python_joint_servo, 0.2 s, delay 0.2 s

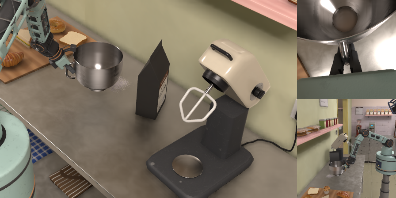R joints 2 61 8 94 91 -33 -48, 681 -59 141, 36 -43 -83, -77 -64 0, 11. Torso joints 482. Camera -878 -709 1360, 76 15 -63, 25 -97 7
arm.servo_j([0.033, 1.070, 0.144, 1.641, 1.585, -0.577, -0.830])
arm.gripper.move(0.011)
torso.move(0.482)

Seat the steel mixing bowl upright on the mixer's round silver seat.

arm.servo_j([0.011, 1.061, 0.125, 1.672, 1.545, -0.594, -0.754])
arm.gripper.move(0.000)
